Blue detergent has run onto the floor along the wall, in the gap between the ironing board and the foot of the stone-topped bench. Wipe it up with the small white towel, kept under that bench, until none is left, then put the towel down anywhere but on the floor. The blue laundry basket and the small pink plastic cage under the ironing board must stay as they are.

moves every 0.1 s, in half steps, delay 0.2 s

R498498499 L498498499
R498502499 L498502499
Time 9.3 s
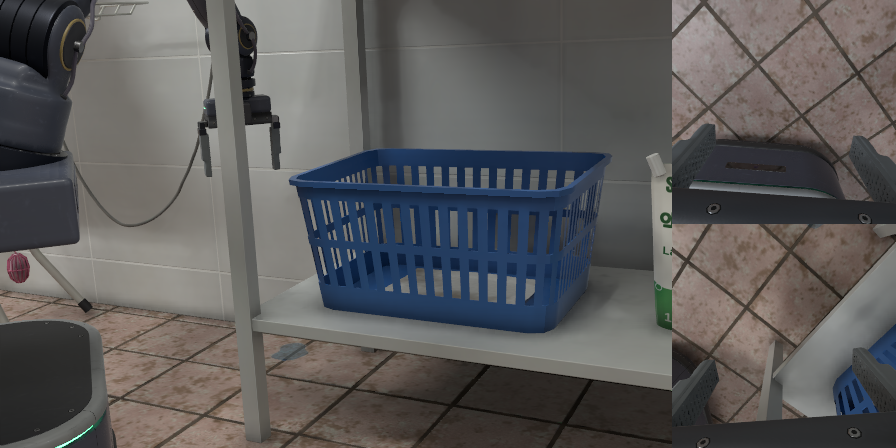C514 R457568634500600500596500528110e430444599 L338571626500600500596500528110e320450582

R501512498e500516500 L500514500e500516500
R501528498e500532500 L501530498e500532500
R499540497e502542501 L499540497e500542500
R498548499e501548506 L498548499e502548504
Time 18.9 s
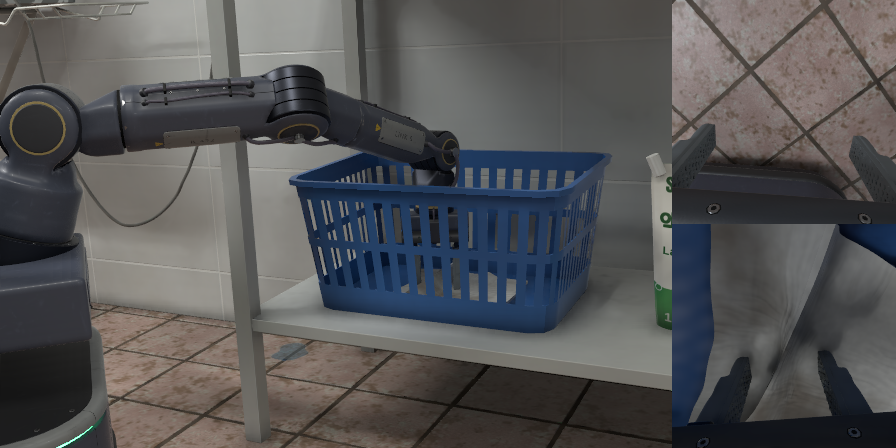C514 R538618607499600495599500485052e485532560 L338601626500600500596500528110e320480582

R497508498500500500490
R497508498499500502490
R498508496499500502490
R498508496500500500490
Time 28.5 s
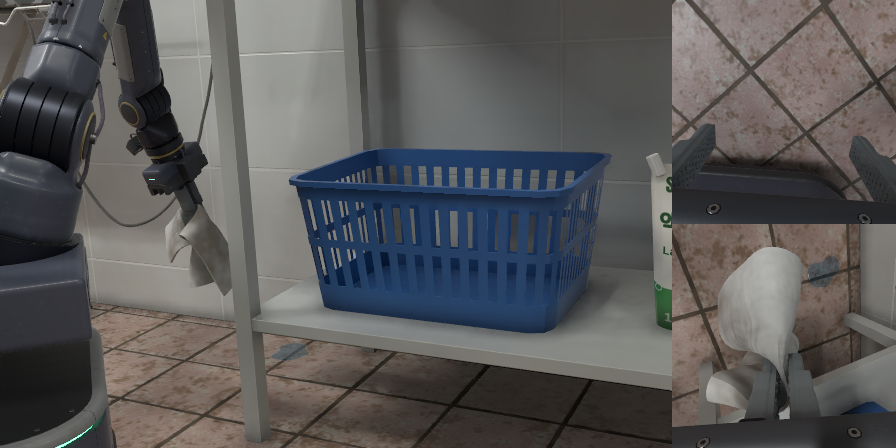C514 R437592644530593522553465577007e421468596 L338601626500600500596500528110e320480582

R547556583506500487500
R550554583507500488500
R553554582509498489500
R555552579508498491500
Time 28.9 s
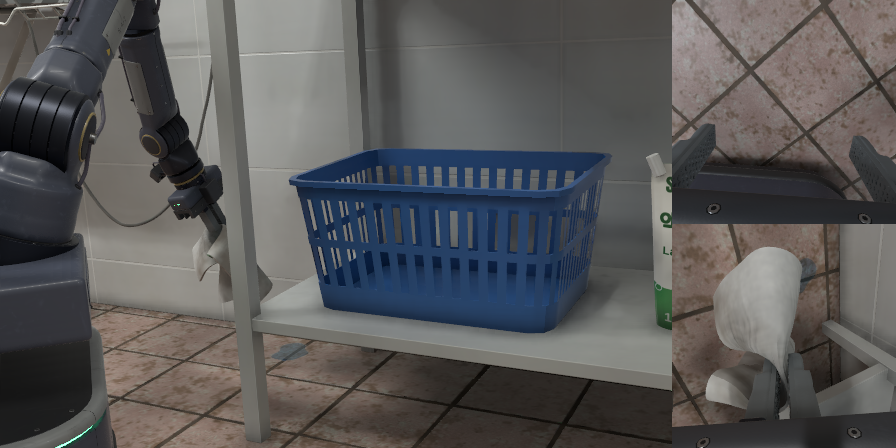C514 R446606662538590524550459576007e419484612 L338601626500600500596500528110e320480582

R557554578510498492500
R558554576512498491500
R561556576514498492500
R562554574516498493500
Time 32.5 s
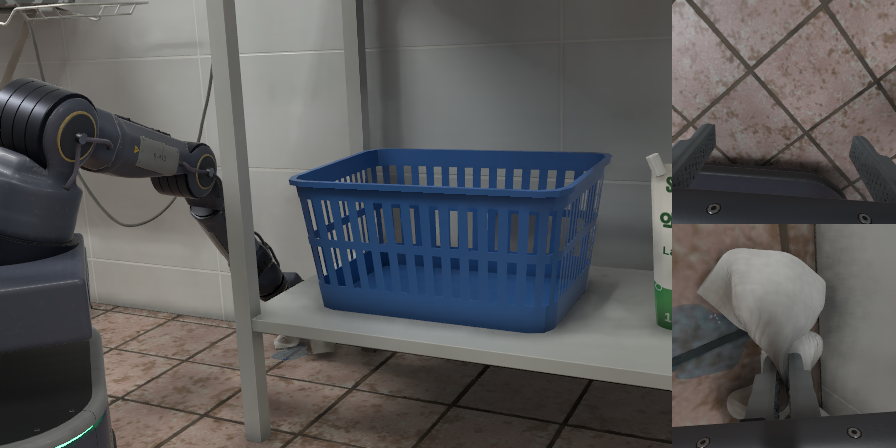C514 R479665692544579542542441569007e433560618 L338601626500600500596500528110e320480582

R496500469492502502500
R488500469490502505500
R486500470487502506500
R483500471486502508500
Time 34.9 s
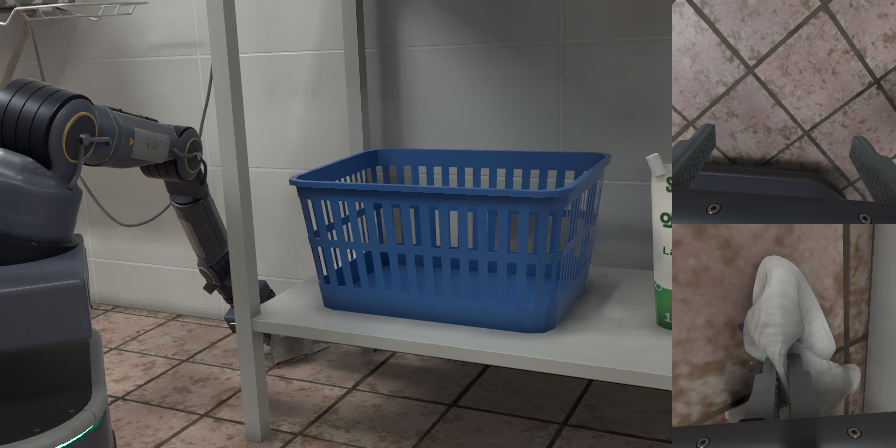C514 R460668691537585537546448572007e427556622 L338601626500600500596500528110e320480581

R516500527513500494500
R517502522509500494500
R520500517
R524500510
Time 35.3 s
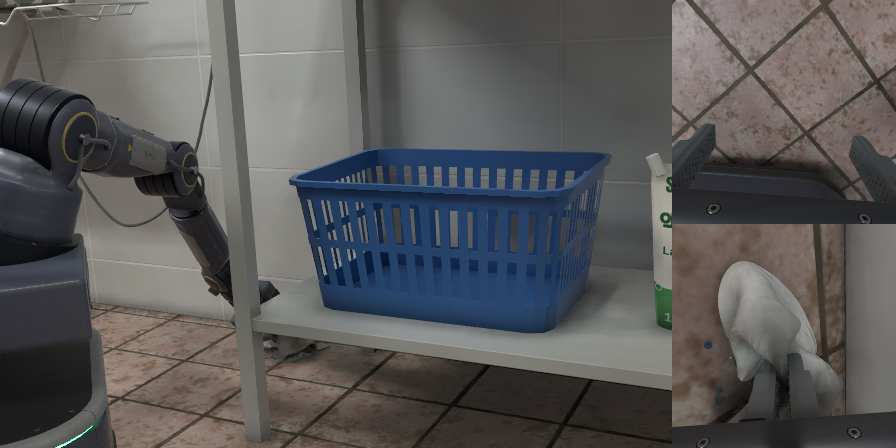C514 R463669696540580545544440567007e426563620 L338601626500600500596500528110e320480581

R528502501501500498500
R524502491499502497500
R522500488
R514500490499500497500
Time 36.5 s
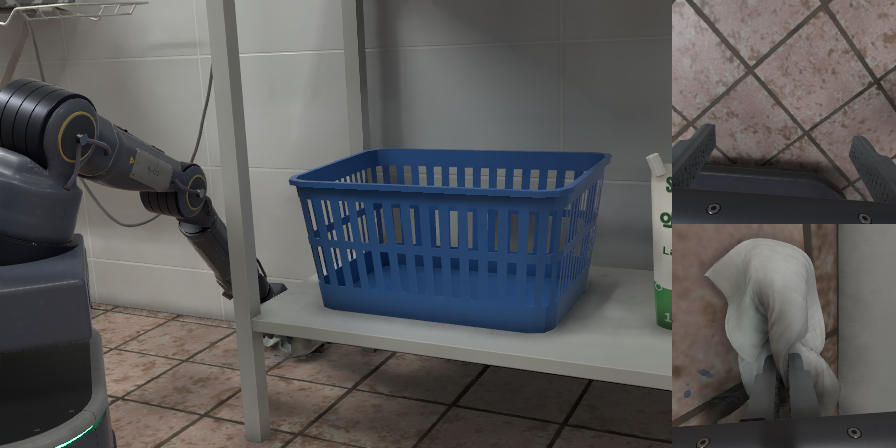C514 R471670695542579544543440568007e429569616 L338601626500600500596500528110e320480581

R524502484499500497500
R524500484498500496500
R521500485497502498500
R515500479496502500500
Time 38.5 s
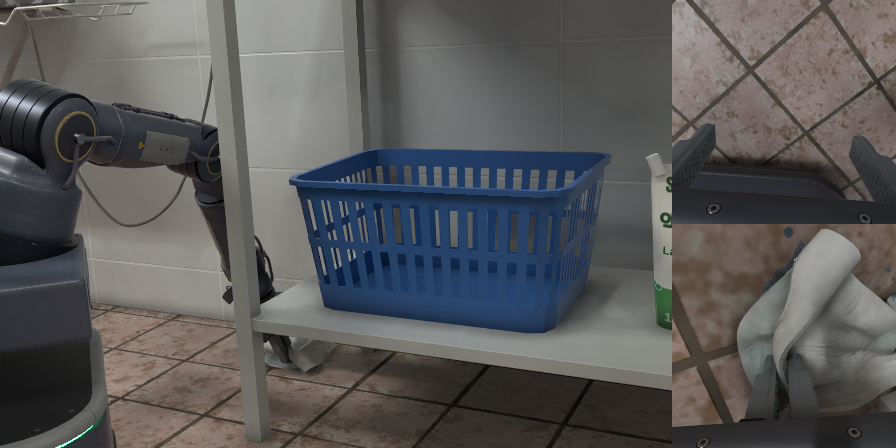C514 R466672672529594517552470580007e440553617 L338601626500600500596500528110e320480581

R473498502498500503500
R474498507
R475498510502500501500
R481498516504500500500e492508502
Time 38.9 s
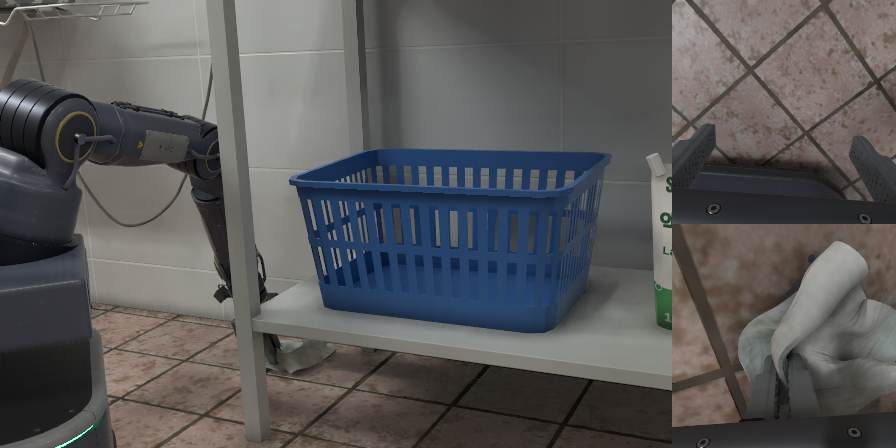C514 R460672672526595515554473580007e439553618 L338601626500600500596500528110e320480581

R486496522507500497500e489510503
R490496527509498494500
R492498528509498494500
R495498527509500494500
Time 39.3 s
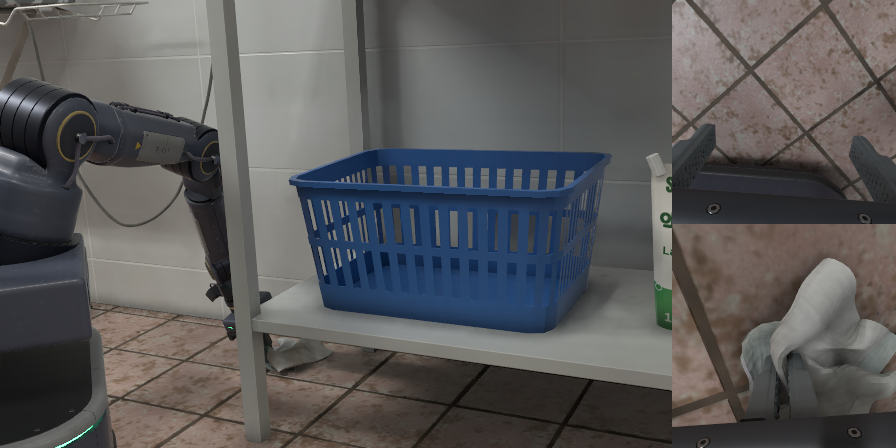C514 R457672677528594519553468579007e436554619 L338601626500600500596500528110e320480582

R498496529511500493500
R500496531512498491500
R505496529512498491500
R508496529513498494500
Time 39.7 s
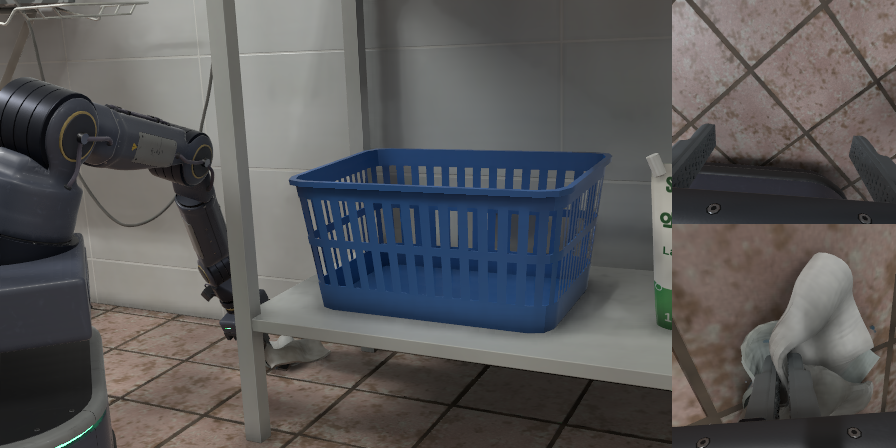C514 R456672683532591526550460577007e431556620 L338601626500600500596500528110e320480582

R509498527513500494500
R512498526513500494500
R514498527513498494500
R514496527513498494500
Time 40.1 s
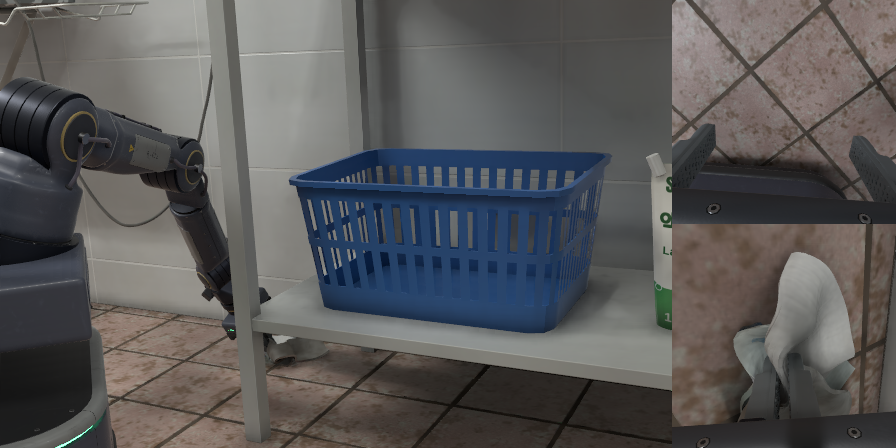C514 R458672689536586535548451573007e428560620 L338601626500600500596500528110e320480582

R515498526513498494500
R517498522512498496500
R521498515510500495500
R525498513506500494500
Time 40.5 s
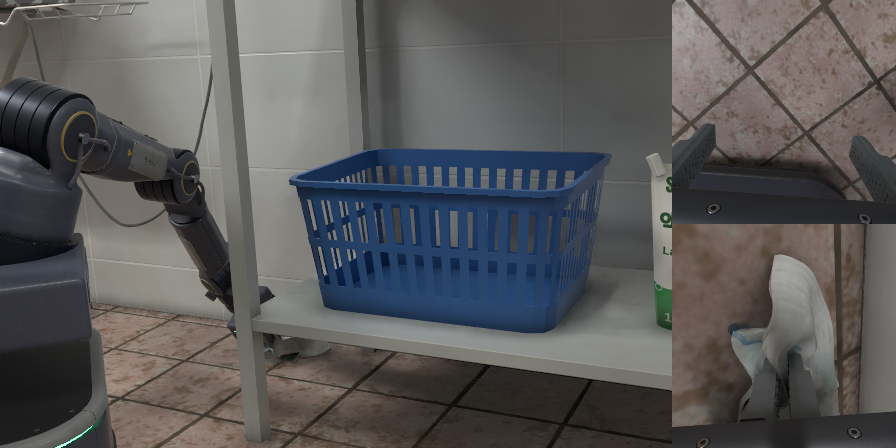C514 R461672695539582543545443569007e426565619 L338601626500600500596500528110e321480582

R526498507503500495500
R528498496
R525500490499502497500
R516498493
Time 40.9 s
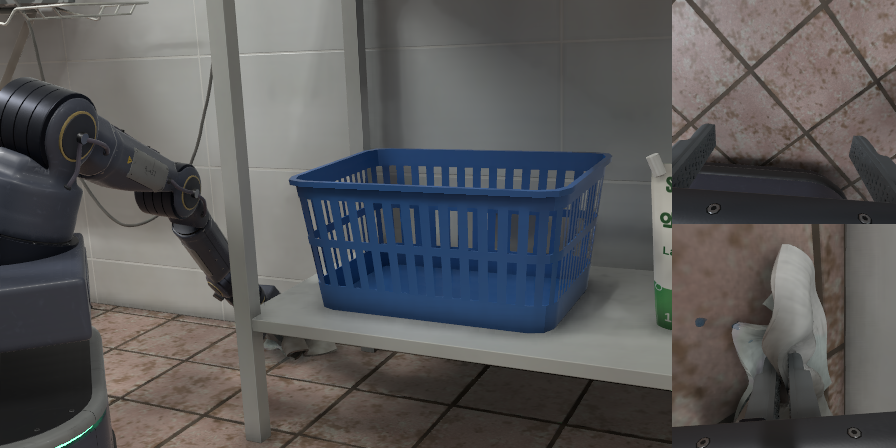C514 R466671696541579545543439567007e427570616 L338601626500600500596500528110e320480582

R505498496
hold
hold
hold
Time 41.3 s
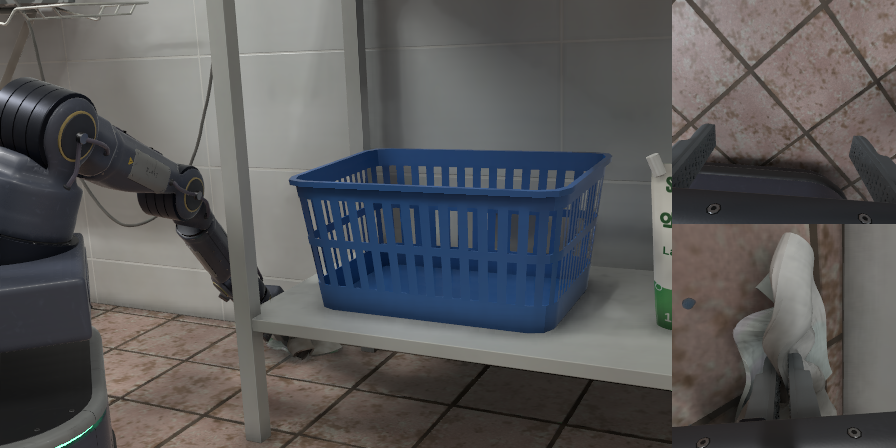C514 R468671696542579545543439567007e428570616 L338601626500600500596500528110e320480582

R510498495498500499500
R521498489
R525498487499500497500
R525498487498500496500
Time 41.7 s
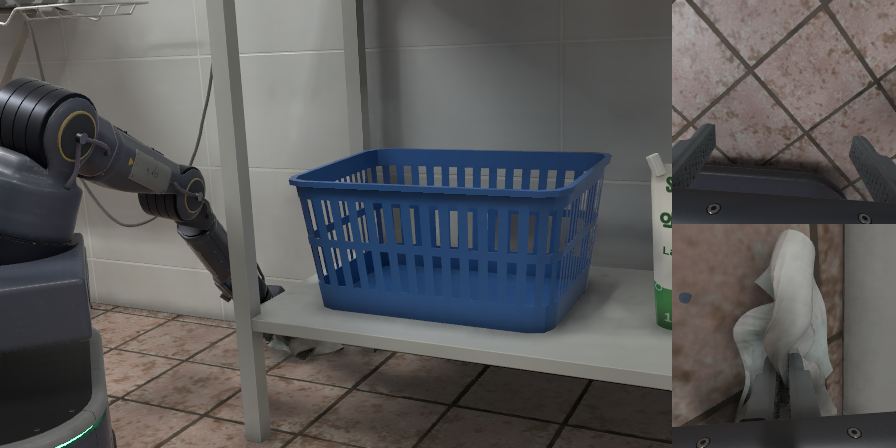C514 R470671695542579544543440567007e428570616 L338601626500600500596500528110e321480582

R521498485
R521498482498502499500
R510498480496502500500
R499498476492502502500
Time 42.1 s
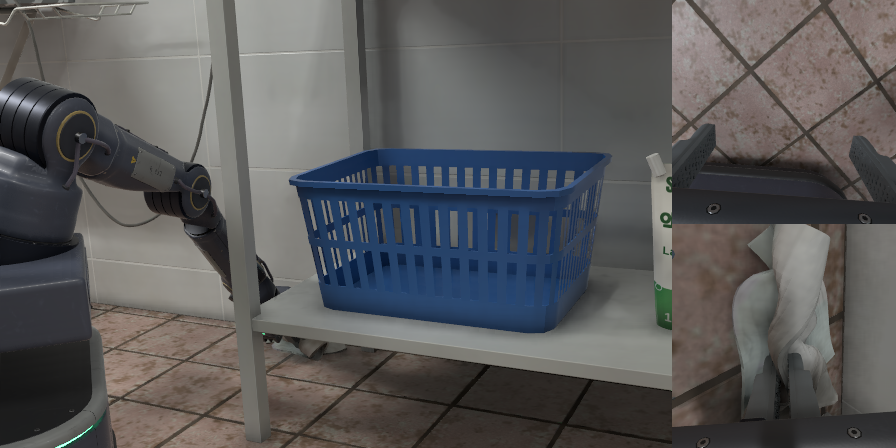C514 R475671692543579543542440568007e431569615 L338601626500600500596500528110e320480582

R491498476491502504500
R489498476491502504500
R485498479490500505500
R481498481491500506500
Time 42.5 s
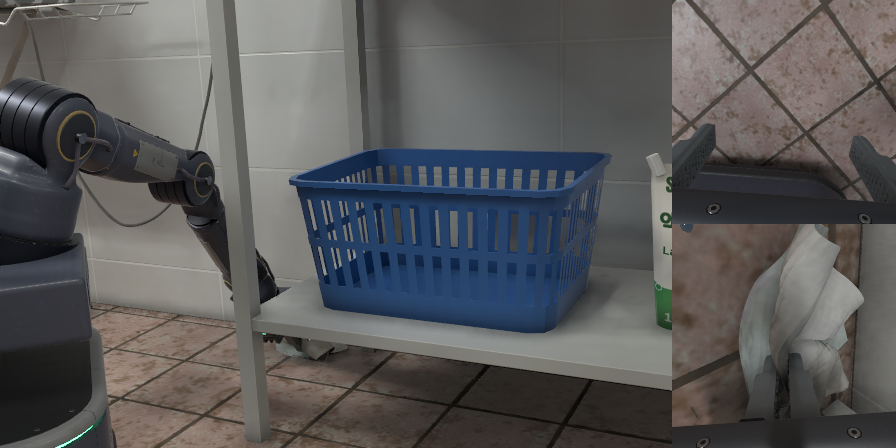C514 R475672687542583537545446571007e433563617 L338601626500600500596500528110e320480582

R480498483491502506500
R480498487492500505500
R479498492495500504500
R480498497498500503500
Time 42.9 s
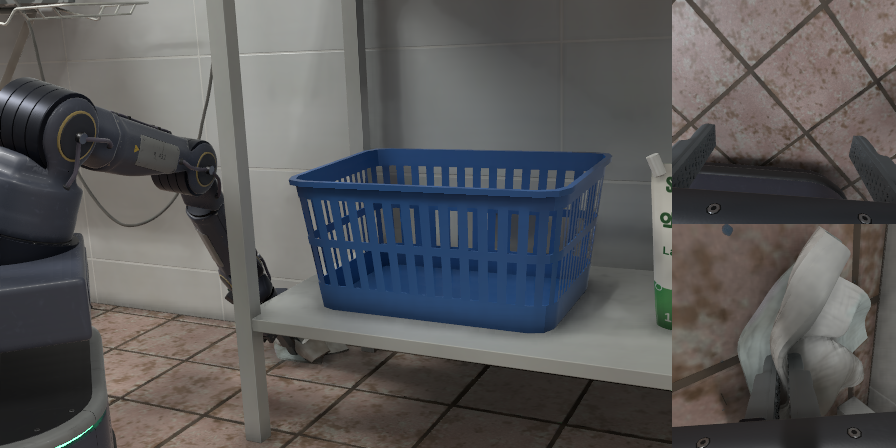C514 R471672683539587531547452574007e434559618 L338601626500600500596500528110e320480582

R484498507
R488498511503500499500
R489496517506498499500
R490496520508498498500
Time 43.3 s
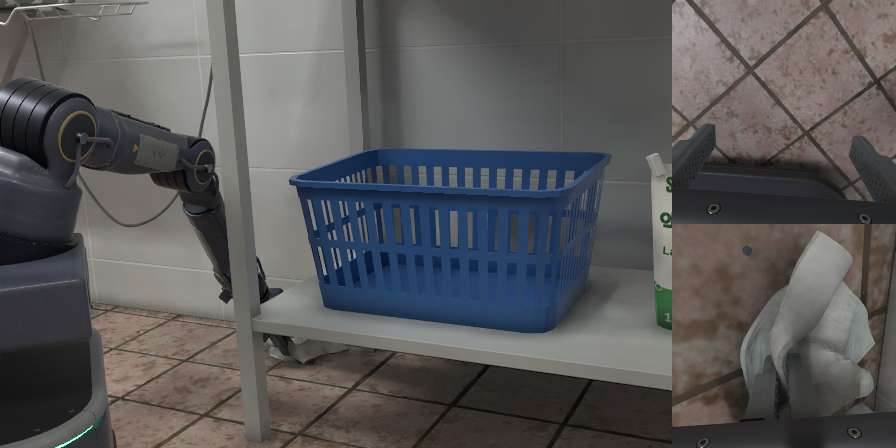C514 R467672684538587531548453574007e432559619 L338601626500600500596500528110e320480582

R493498519508500498500
R492498516507500500500
R496492514506498499500
R496486510504498498500
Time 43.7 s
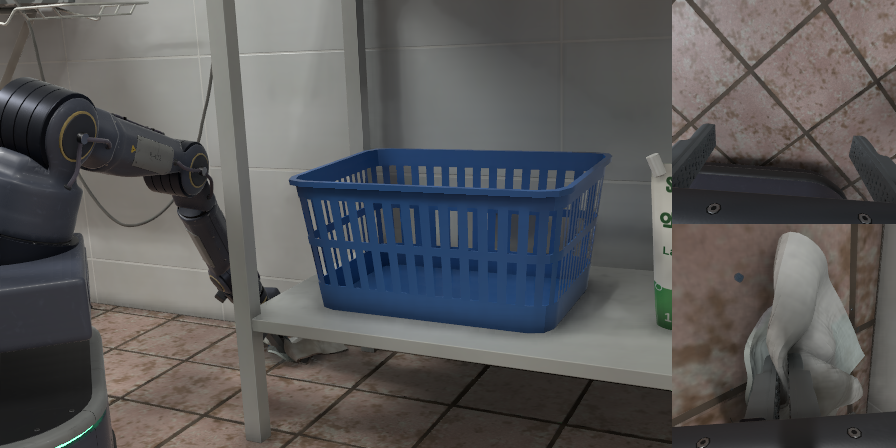C514 R465672688538585536547449572007e430561619 L338601626500600500596500528110e320480582

R499478506
R499472502
R499466497
R499458497
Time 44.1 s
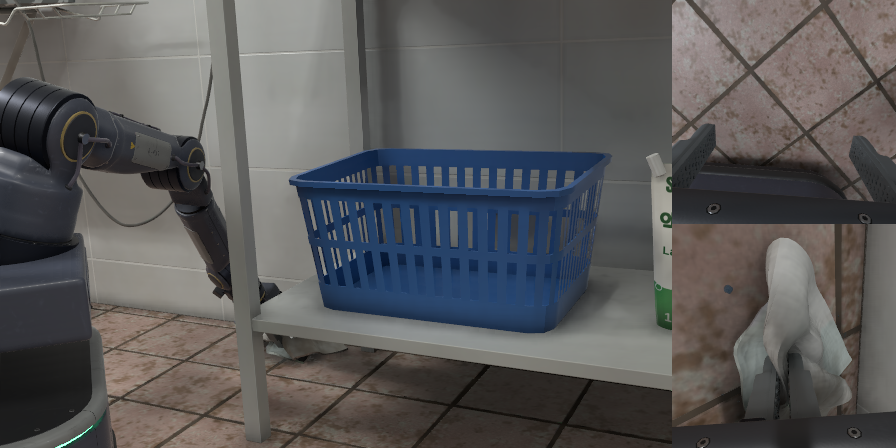C514 R465668690539584538545447572007e429557621 L338601626500600500596500528110e320480582

R498452496499500502500
R495444490496502502500e511434509
R487438483492502505500e516424505
R480436476487500506500
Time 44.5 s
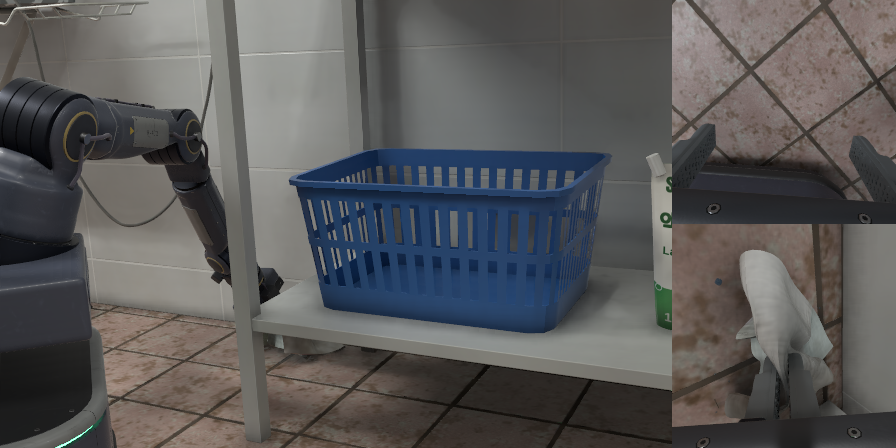C514 R464658688538585536546448572007e429544624 L338601626500600500596500528110e321480582

R473430464484502507500
R469428452484502507500
R463430442482502506500
R459432430481502504500
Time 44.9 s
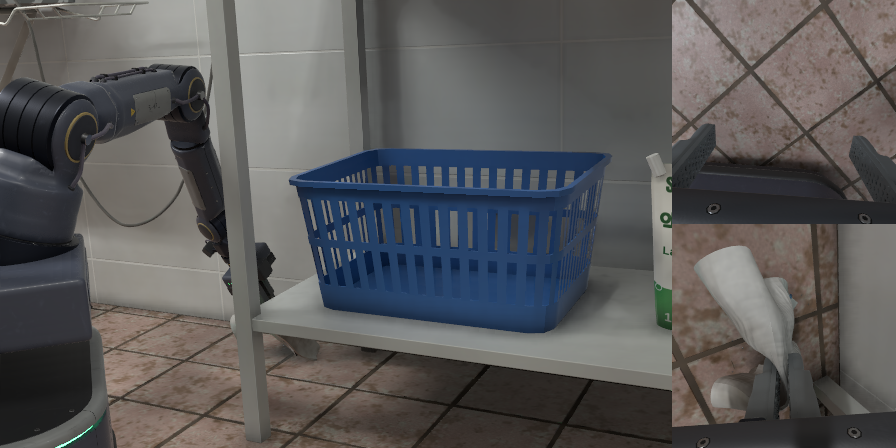C514 R459644681535590527549458576007e431525624 L338601626500600500596500528110e320480581

R456438423481502504500
R455440420481504504500
R455444418481504504500
R456448419481504504500
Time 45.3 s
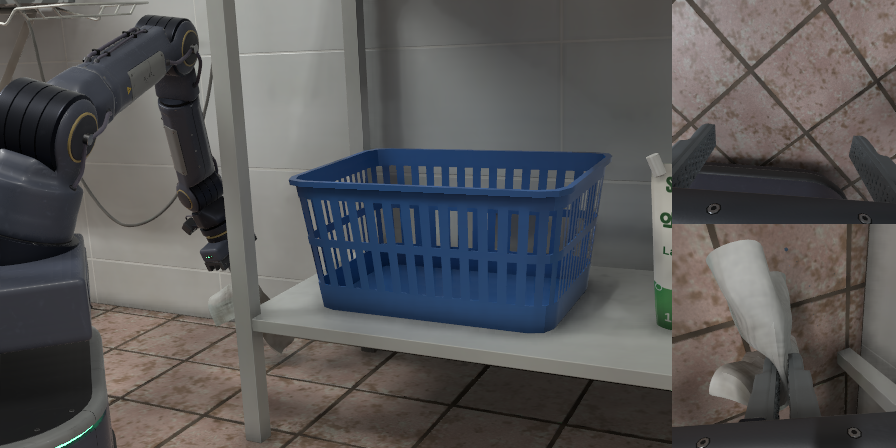C514 R449630665532594514552471580007e430505620 L338601626500600500596500528110e320480582

R456446416481502504500
R456448416480502502500
R460456424483504501500e501456475
R466462434485504502500e505464477
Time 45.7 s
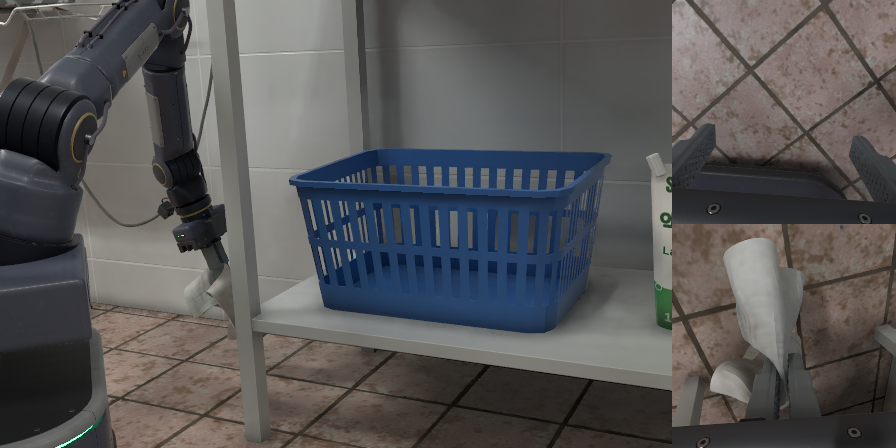C514 R441620649530595502554481582007e429495615 L338601626500600500596500528110e320480582

R471468444487502502500
R478478460490500501500
R488488478
R496494491
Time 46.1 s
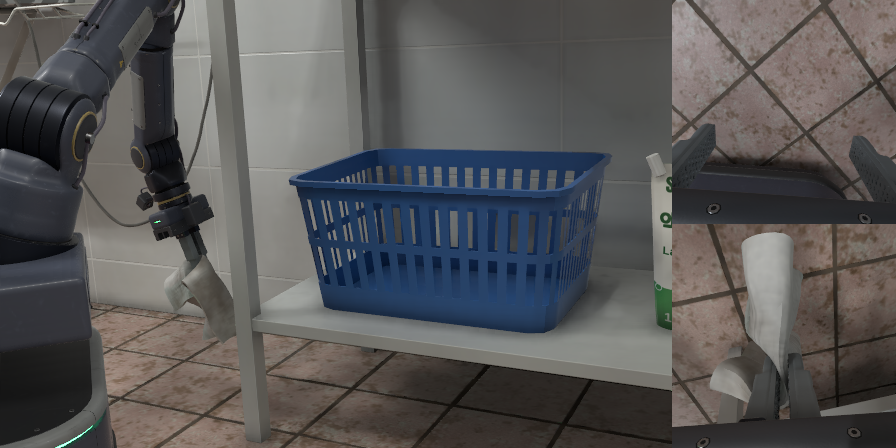C514 R434612636529595492555490583007e429486610 L338601626500600500596500528110e321480582

hold
R500498500
hold
hold
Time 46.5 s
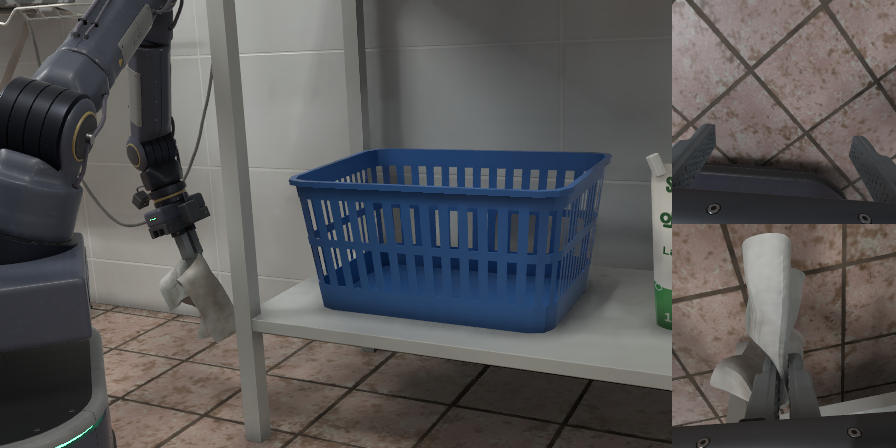C514 R433611634529595490556492583007e428484609 L338601626500600500596500528110e321480582

hold
R498500499
hold
hold
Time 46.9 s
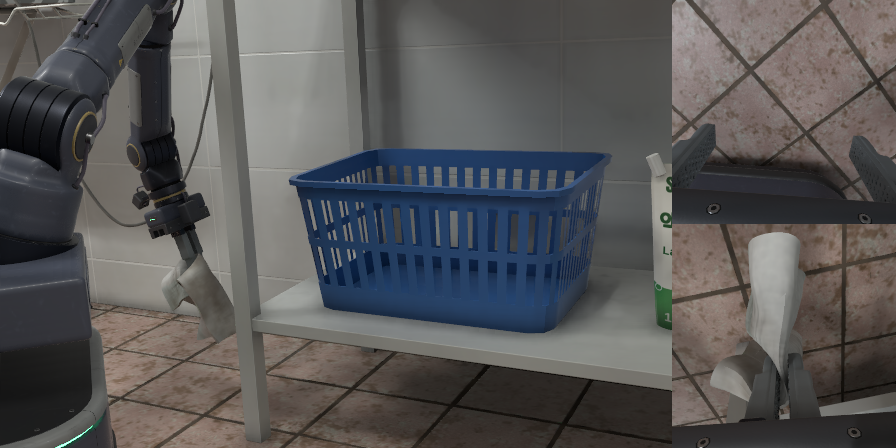C514 R433612634529595490556492583007e428484609 L338601626500600500596500528110e321480582

hold
hold
hold
hold
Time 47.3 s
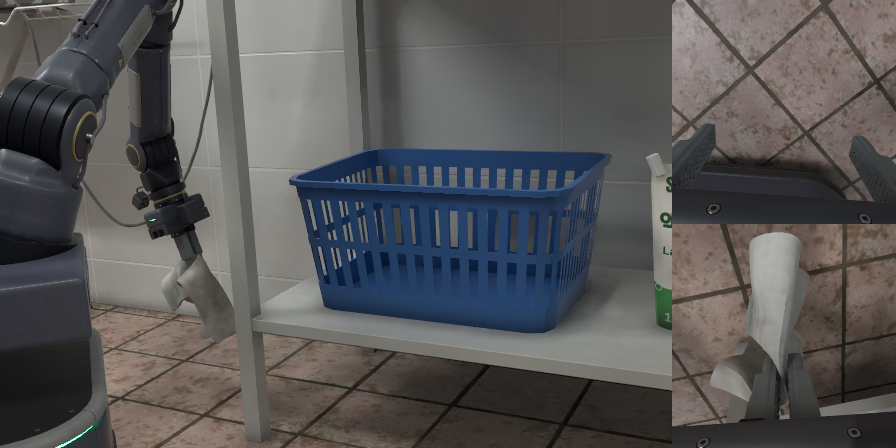C514 R433612634529595490556492583007e428484609 L338601626500600500596500528110e321480582

hold
hold
hold
hold
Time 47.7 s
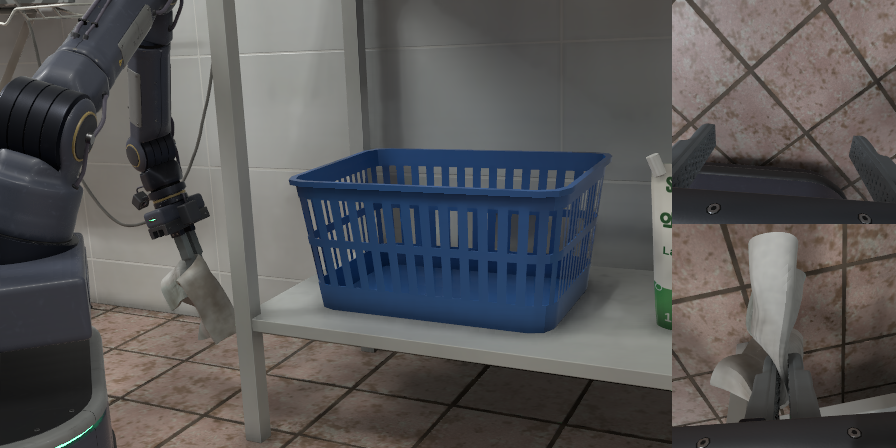C514 R433612634529595490556492583007e428484609 L338601626500600500596500528110e321480582

hold
hold
hold
hold
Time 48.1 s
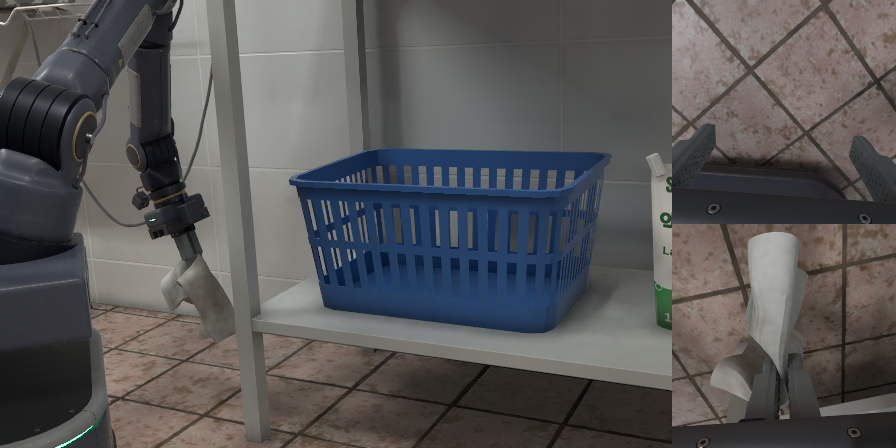C514 R433612634529595490556492583007e428484609 L338601626500600500596500528110e321480582

hold
hold
R517508518502500501500
R537518539505500503500
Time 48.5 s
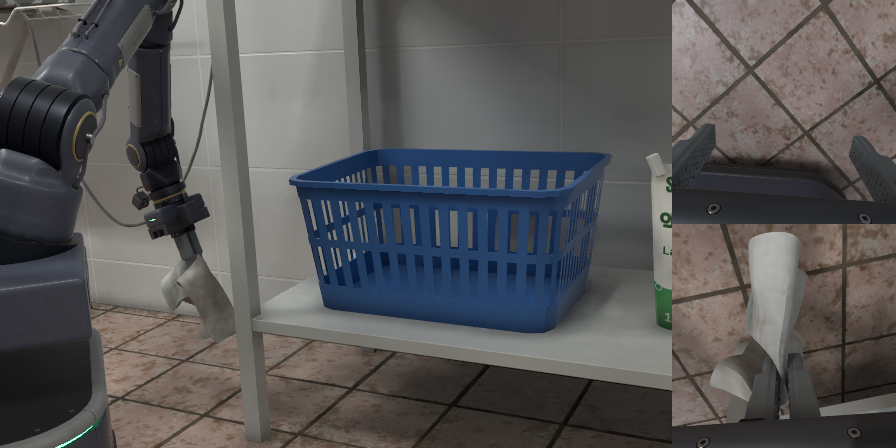C514 R433612634529595490556492583007e428484609 L338601626500600500596500528110e321480582

R549528554508500503500
R552534563511498502500
R554542572513498501500
R555546579516498501500
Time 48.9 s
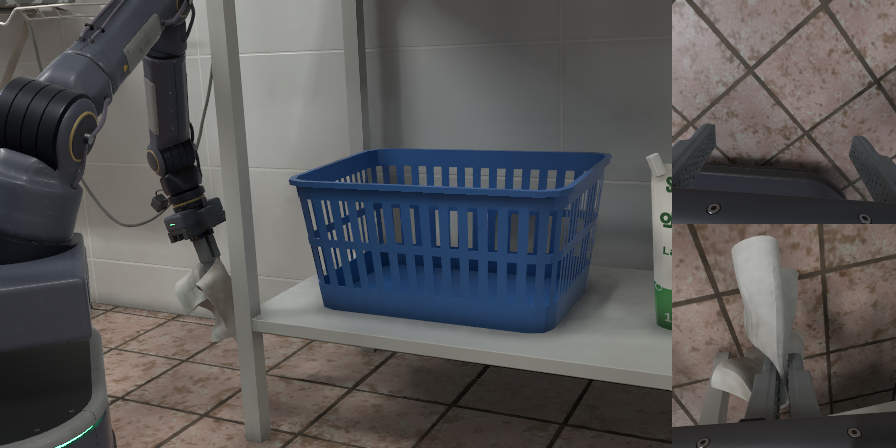C514 R443618645527596496555488583007e434492612 L338601626500600500596500528110e321480582

R546552585517498499500
R536556586519498500500
R522560586520496498500
R510564586523496498500
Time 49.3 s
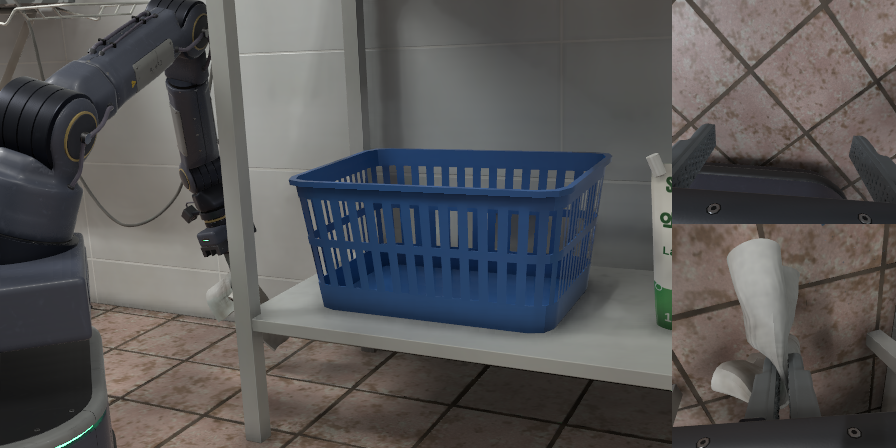C514 R453630663526596507554479581007e438507617 L338601626500600500596500528110e320480582

R490562584524498496500
R474560580525498494500
R461556574526496493500
R455558564524496491500
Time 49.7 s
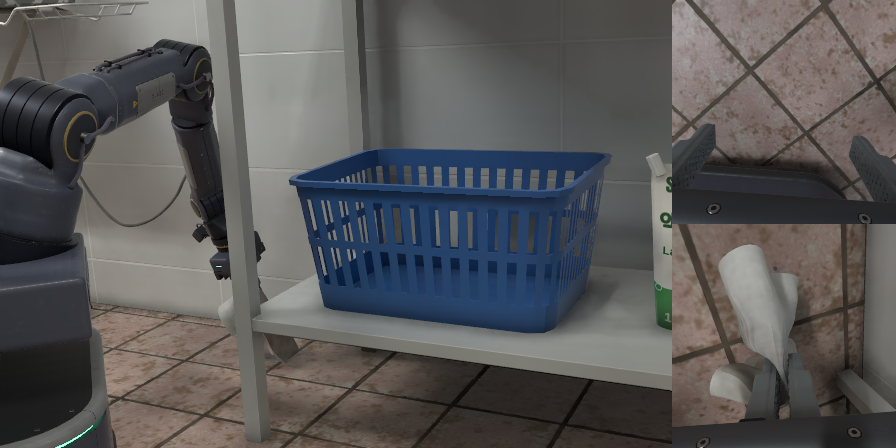C514 R452644681529593523552465578007e432525623 L338601626500600500596500528110e320480582

R467562541516498493500
R481570519509500496500
R494568506
R496560502
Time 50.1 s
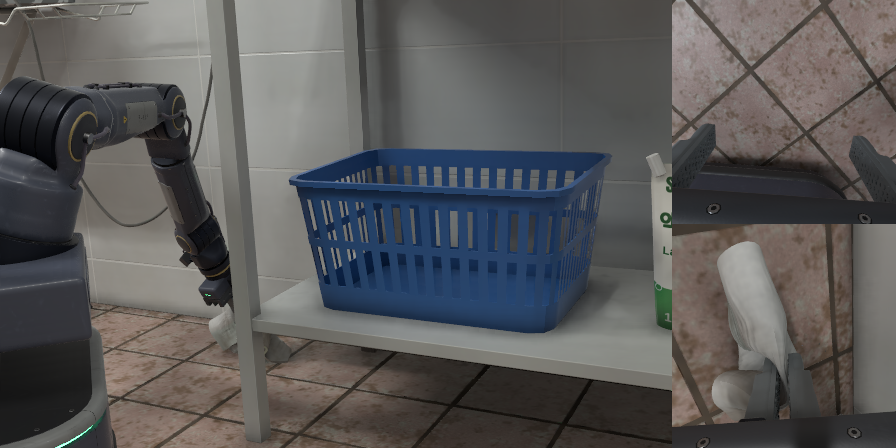C514 R446658691532588534549454574007e421542627 L338601626500600500596500528110e321480582

R500546500
R499538497
R507528497
R513516498501500498500
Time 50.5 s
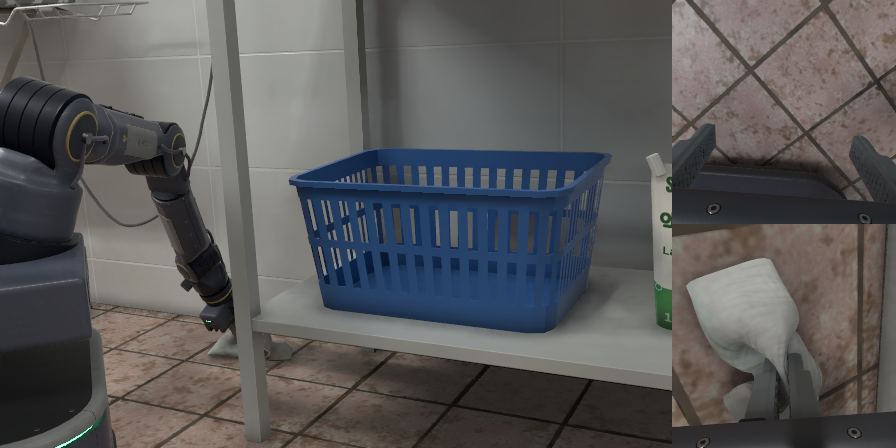C514 R446670691532588535549453573007e421555624 L338601626500600500596500528110e321480582

R518510494
R522510495499500497500
R526510493
R525510490499500497500
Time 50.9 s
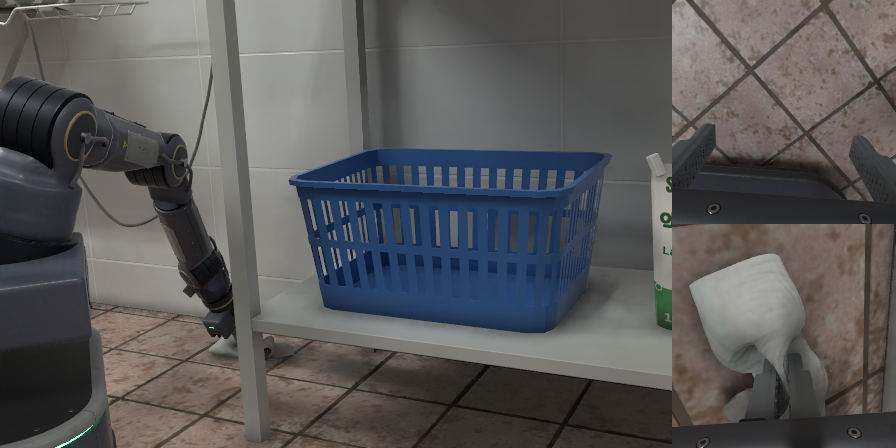C514 R448671691533588536549452573007e422558623 L338601626500600500596500528110e320480582

R527510491500500496500
R526510493499502494500 L498498499
R525510494499502494500
R526510495500502496500
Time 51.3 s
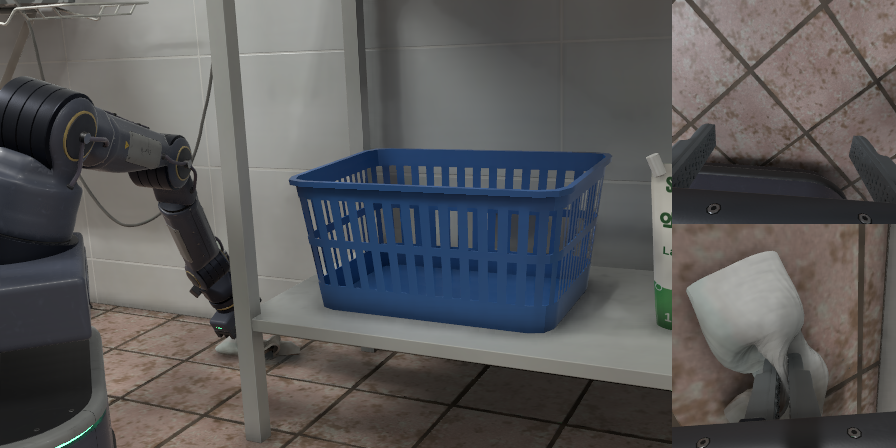C514 R451671691533587536548451573007e423559622 L338601626500600500596500528110e321480582

R528510496503500495500
R525510497503500495500
R525510497501502494500
R525510497501502494500
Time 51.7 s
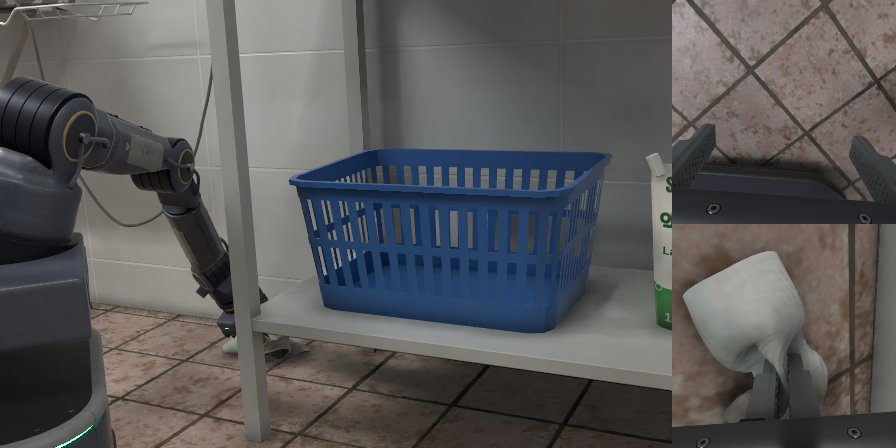C514 R455671692535585539547448571007e424560621 L338601626500600500596500528110e320480582

R525510497503500495500
R525510497501500494500
R528510494
R525510490
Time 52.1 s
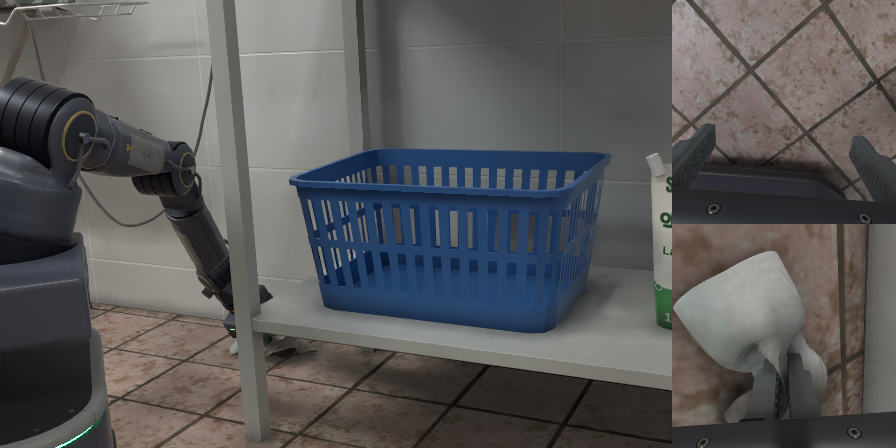C514 R458671693536584541546446570007e425561621 L338601626500600500596500528110e320480582

R524510484498502496500
R522510480496502495500
R518510483
hold
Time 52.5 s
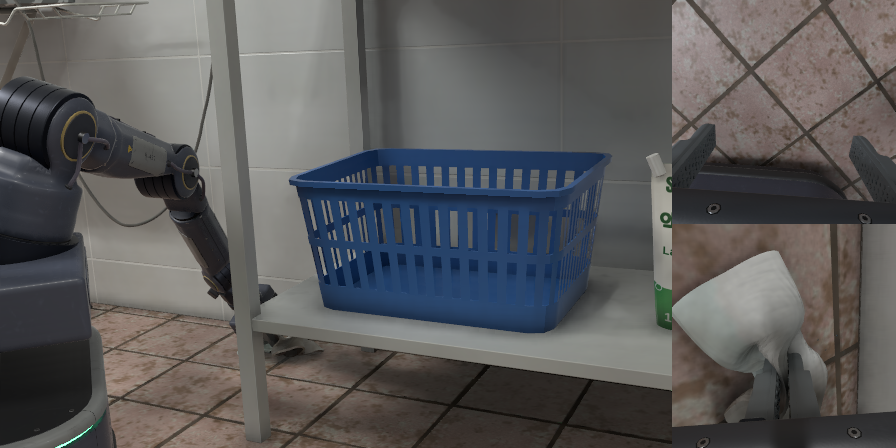C514 R462671693538583541545445570006e426562620 L338601626500600500596500528110e320480582

hold
L500500500
hold
R508510486
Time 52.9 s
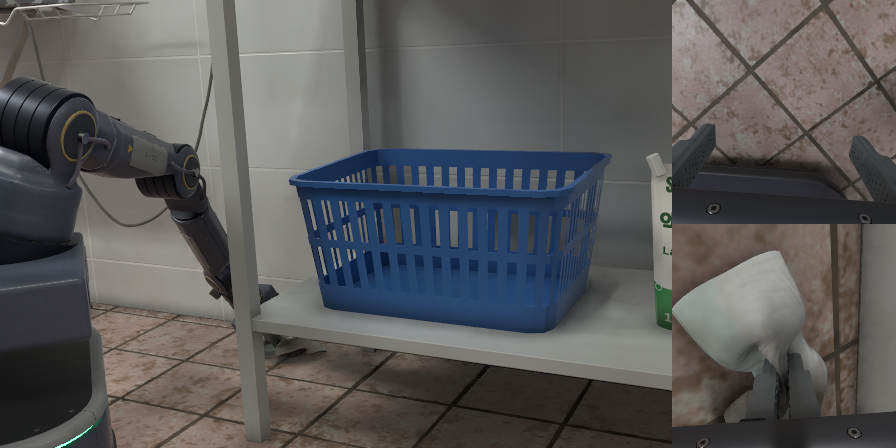C514 R463671693538583541545445570006e426562620 L338601626500600500596500528110e320480582

R515510483
R522510480495502497500
R523510479
R523510479495502497500
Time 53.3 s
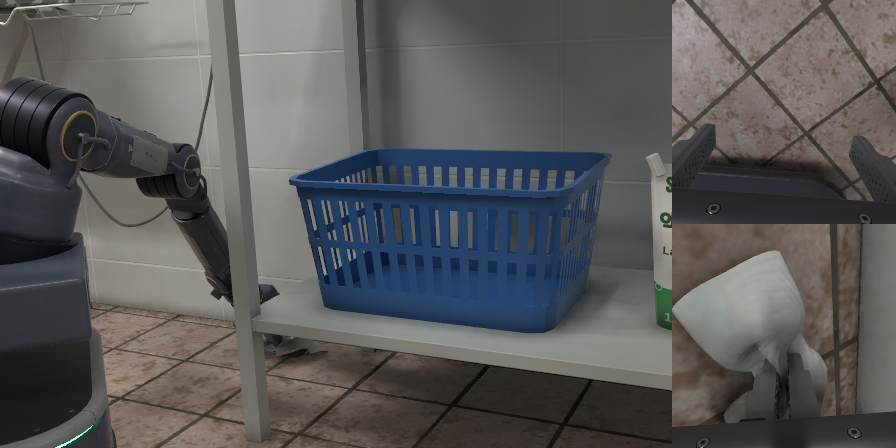C514 R464671692538583540545445570006e427562620 L338601626500600500596500528110e320480582

R521510478495502497500
R521510478494502499500
R521510478494502499500
R521510478493502496500
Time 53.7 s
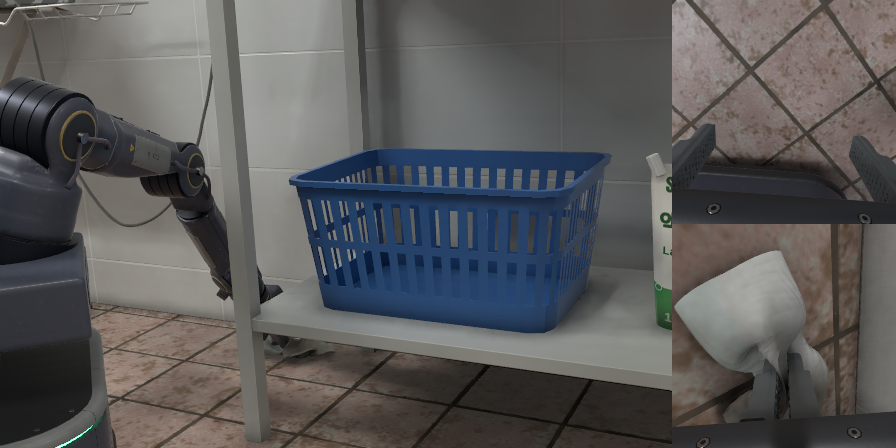C514 R468671690539584539545446571006e429562619 L338601626500600500596500528110e320480582

R521510478
R521510478495502497500
R522510476
R521510478494502499500
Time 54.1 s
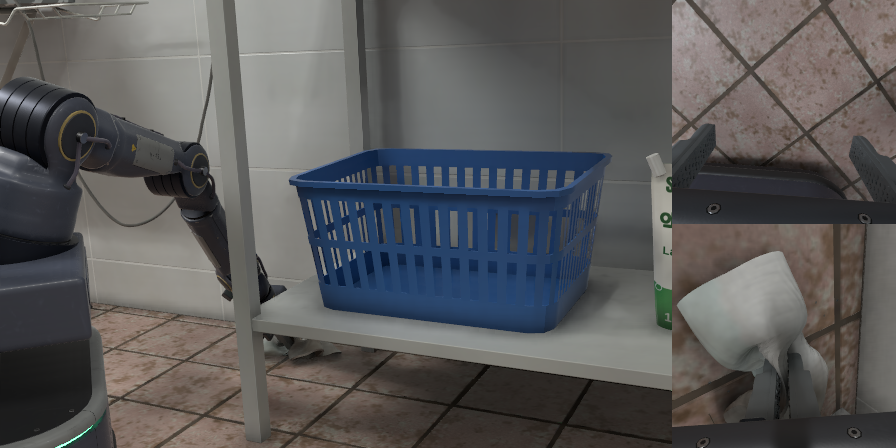C514 R471671688540584538545446571006e431561619 L338601626500600500596500528110e320480582

R521510478
R521508478495502497500
R517504480495502497500
R512498484495502497500
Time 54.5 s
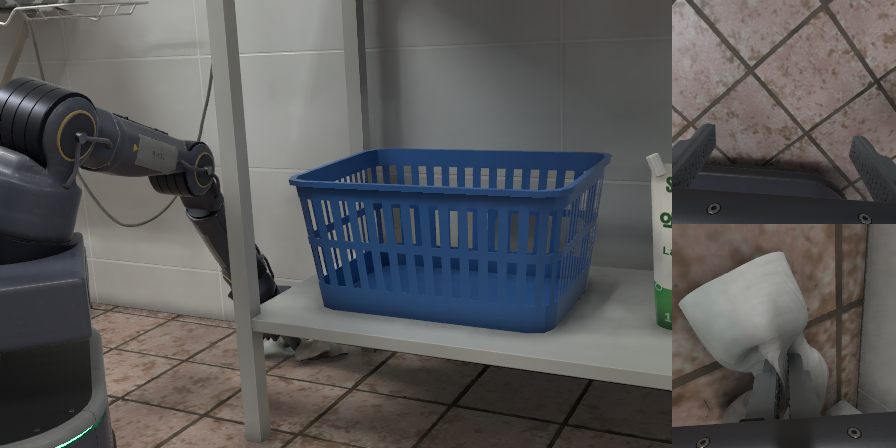C514 R474671686540584536545447572006e433561618 L338601626500600500596500528110e320480582

R507488488e508482503
R504476490
R501464494
R498454496497500501500 L500498500
